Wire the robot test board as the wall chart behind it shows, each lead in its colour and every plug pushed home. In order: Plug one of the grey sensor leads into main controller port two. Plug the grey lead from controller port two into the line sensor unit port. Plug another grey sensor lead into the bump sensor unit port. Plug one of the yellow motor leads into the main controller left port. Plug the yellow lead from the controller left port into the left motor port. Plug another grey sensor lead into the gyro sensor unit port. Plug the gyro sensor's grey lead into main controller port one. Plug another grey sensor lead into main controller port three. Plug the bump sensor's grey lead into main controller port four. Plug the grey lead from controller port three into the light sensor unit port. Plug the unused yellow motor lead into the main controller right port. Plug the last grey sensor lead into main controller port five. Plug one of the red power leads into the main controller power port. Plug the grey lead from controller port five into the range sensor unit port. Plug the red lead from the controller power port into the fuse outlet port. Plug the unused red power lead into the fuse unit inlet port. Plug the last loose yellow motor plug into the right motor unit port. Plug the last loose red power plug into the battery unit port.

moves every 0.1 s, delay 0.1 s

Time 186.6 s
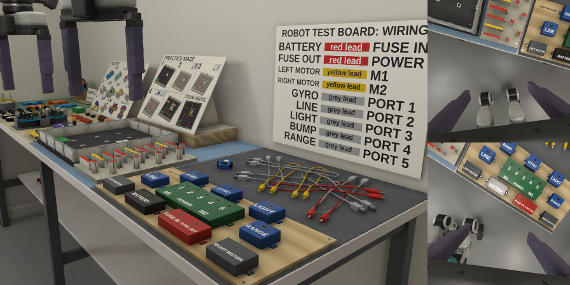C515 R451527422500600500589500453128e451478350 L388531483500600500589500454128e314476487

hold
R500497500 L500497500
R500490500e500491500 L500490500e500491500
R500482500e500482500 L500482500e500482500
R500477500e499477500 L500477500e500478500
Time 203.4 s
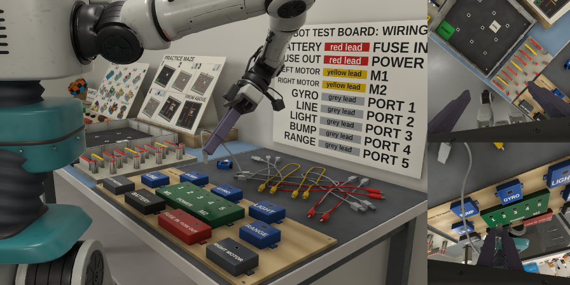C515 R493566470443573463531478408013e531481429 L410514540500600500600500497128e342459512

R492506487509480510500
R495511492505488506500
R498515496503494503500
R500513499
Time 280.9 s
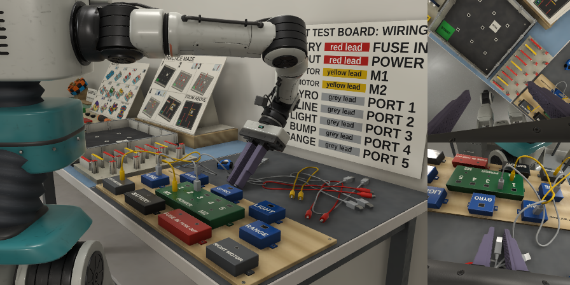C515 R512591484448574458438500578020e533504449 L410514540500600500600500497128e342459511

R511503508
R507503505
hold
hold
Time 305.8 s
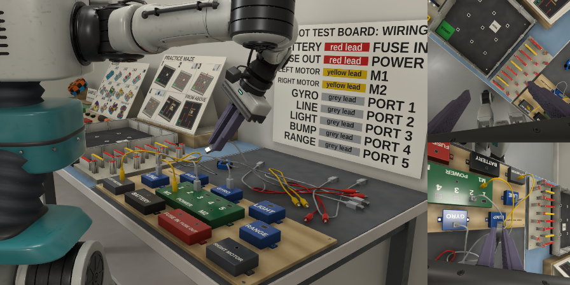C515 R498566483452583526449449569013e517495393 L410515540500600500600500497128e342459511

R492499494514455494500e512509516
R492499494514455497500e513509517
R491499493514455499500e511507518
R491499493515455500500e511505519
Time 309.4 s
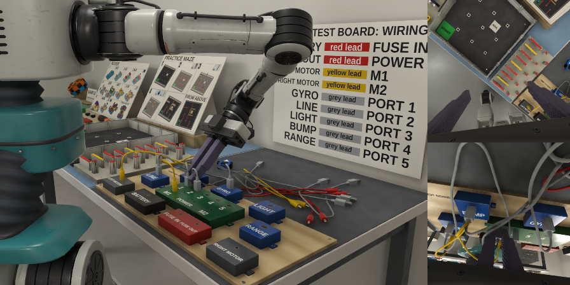C515 R484583471444569455563500422013e534501436 L410515540500600500600500497128e342459512

hold
R500512500
R500513500
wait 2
R500508500
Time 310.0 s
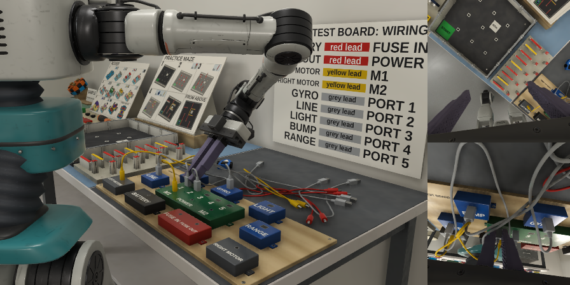C515 R484583471444569454563500423013e534502437 L410514540500600500600500497128e342459512

R501503500
R501501500
R501499500
hold
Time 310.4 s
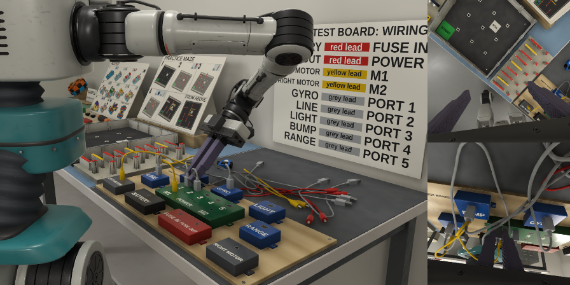C515 R484583471445570456563500422013e534502435 L410515540500600500600500497128e342459511

hold
R501500501
R501502501500500500510
R501502500500500500508
hold
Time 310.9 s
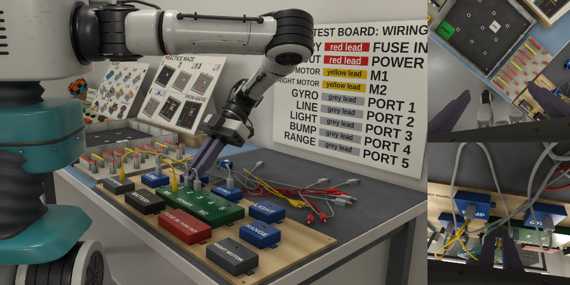C515 R484583471445571456563500422013e534501435 L410514540500600500600500497128e342459511

hold
hold
hold
R500499501
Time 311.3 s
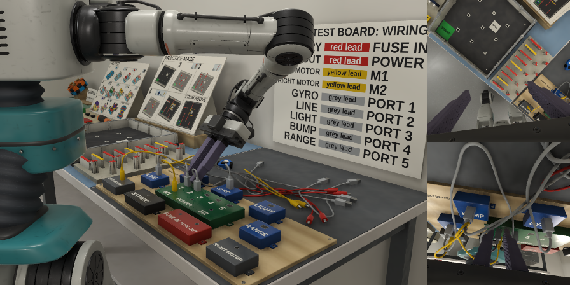C515 R484584471445571456563500422020e534502435 L410514540500600500600500497128e342459511

R503496503
R507492505
R512483510
R517474513500500499500
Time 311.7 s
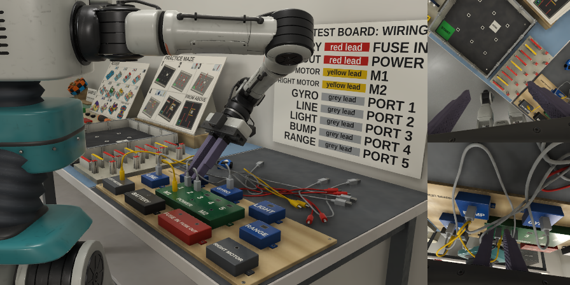C515 R485582472445571456563500422020e534501435 L410514540500600500600500497128e342459511

R521467511498502496500
R525464506495503491500
R529469499493505485500
R534478493491507479500e498502494
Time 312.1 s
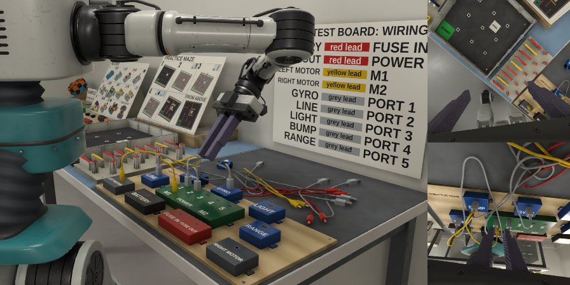C515 R495568476449573455561493421021e534501434 L410514540500600500600500497128e342459511

R540489490490509474500e499504494
R544496489491511471500e500501495
R545500489493512470500e499493495 Le499500500
R544501489495512470500e499487495 Le499500500
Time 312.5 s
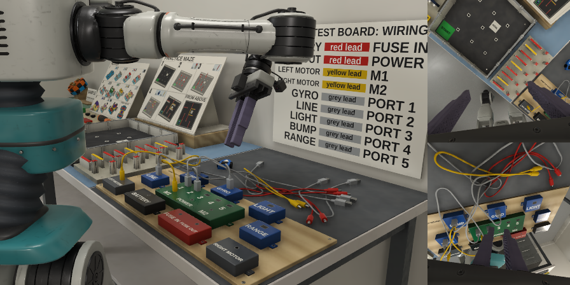C515 R512562472472582451540463416021e533502431 L410515540500600500600500497128e342459511

R544501489497512470500e498489493
R545501490499512469500e498493492
R546500490501512469500e497490490
R546500490503513469500e497486491
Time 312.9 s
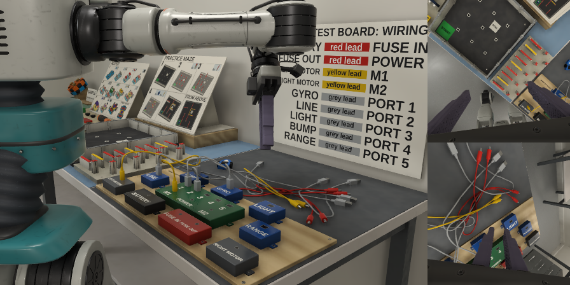C515 R532562468502586449502449414021e533497427 L410514540500600500600500497128e342459512

R546500491505512470500e496481488
R546499491507512470500
R545503491509511470500
R543510492511510472500
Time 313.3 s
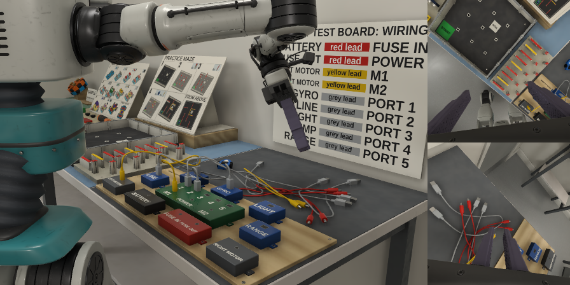C515 R552562463532582452463464414021e531491423 L410515540500600500600500497128e342459511

R536519493510508476500
R528526494509506481500
R518527497507504488500
R509524499504502494500
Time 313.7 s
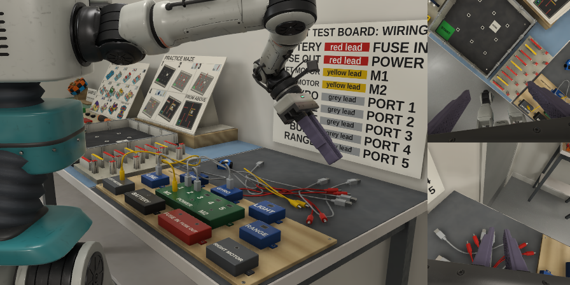C515 R569570460554572458444494417021e530488421 L410514540500600500600500497128e342459511

R504517499
R501510500
R499505500
hold
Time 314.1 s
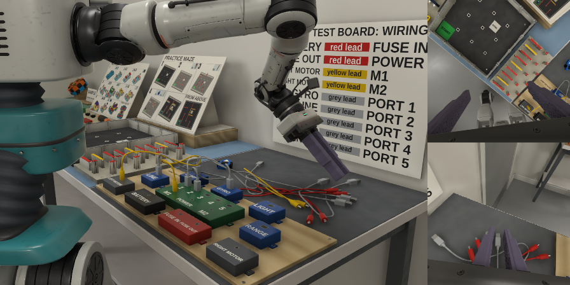C515 R572577460558571459442500418021e531490424 L410514540500600500600500497128e342459511

hold
hold
R499503500500498500500
R499507499500496500500
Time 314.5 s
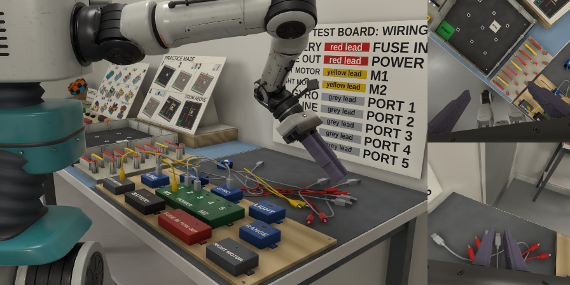C515 R571578460558571460443500418021e531490424 L410514540500600500600500497128e342459511

R498513498501494500500
R498518498501494500500e500502498
R499521499500496500500
R499521501
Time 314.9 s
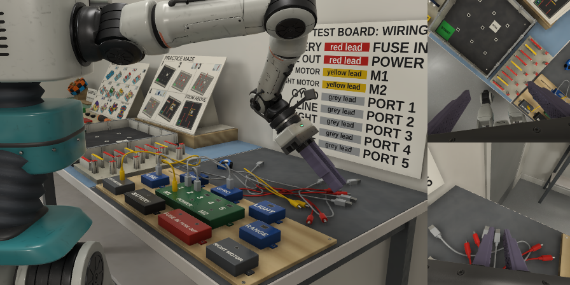C515 R570585459561571465450501414021e531490424 L410514540500600500600500497128e342459511

R499517500
R500512500
hold
hold
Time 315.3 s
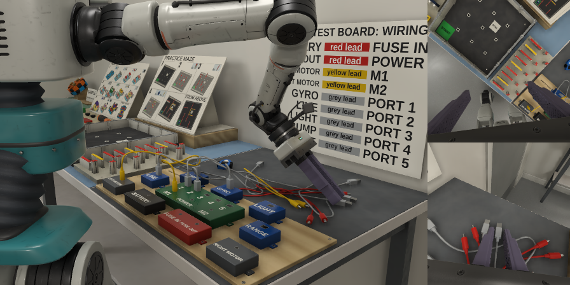C515 R570591459561571465450500413021e532493428 L410514540500600500600500497128e342459511

R500500500
R500500500500500500479
hold
hold
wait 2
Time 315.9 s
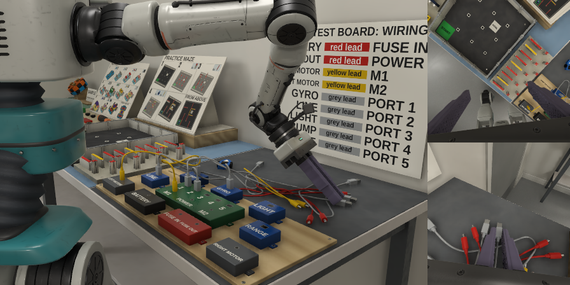C515 R570591459561571465450500413013e532493428 L410514540500600500600500497128e342459511

hold
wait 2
R500495500
R500489500
R499480500500499501500
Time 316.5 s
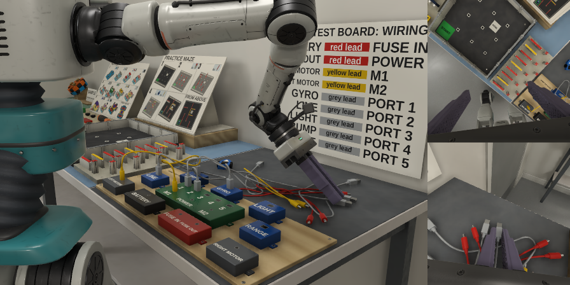C515 R570591459561571465450500413013e532492427 L410515540500600500600500497128e342459511

R496472499499499503500
R489467498496498507500
R482466498492496512500e494493483
R473466498490494518500e495497486
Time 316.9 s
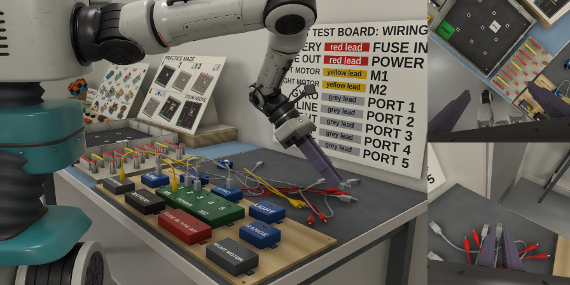C515 R568579459558574465452495412013e530487421 L410514540500600500600500497128e342459511

R465467497489493523500
R461473497488491526500
R459481497489489528500
R459490497491489529500e500497503
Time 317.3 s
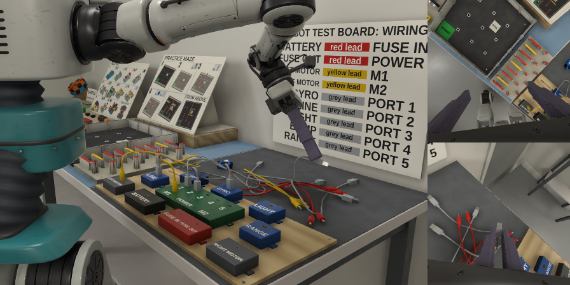C515 R554565458537583458469468410013e528486415 L410514540500600500600500497128e342459512

R458497497493489529500e500492505
R458500498495489529500e501494507
R458500498497489529500e501498504
R458500498499488530500
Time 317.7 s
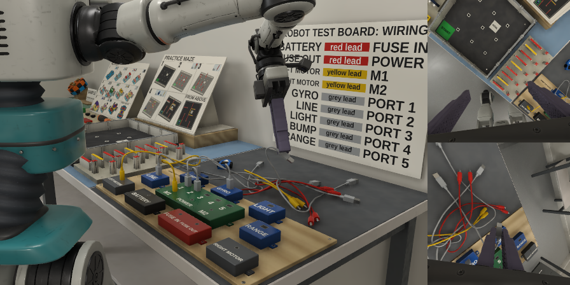C515 R535562457507588452503452412013e528483417 L410514540500600500600500497128e342459512

R458499498500488530500
R459498498502489530500
R459499498504490529500
R460499498506490528500
